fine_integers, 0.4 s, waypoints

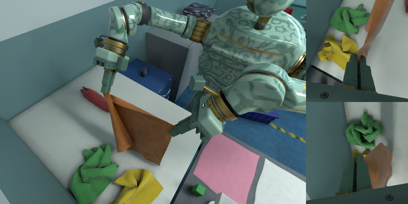R 694 -296 1063, 63 11 -77, -76 -15 -64, 2. L 678 -39 1062, 44 -47 -77, -90 -25 -36, 2. Base. Camera 854 4 1405, -50 -34 -79, -61 79 4
69448,-29603,106330,-19639,16245,-5909,231,67768,-3924,106152,21873,-18744,10439,195,0,0,0

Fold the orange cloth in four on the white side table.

66633,-29672,100878,-19857,15918,-5792,304,64905,-4050,100748,22069,-18861,10508,297,-15,2,3
